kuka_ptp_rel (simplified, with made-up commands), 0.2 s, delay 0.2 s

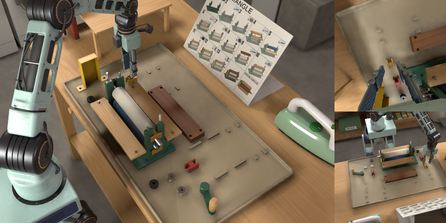R joints -44 43 -17 82 14 57 26, 510 319 80, 0 0 -100, -4 -100 0, 42. Torso joints 368. Base. Camera -9 -695 1112, 37 55 -75, 83 -56 0

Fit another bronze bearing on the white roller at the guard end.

; hold
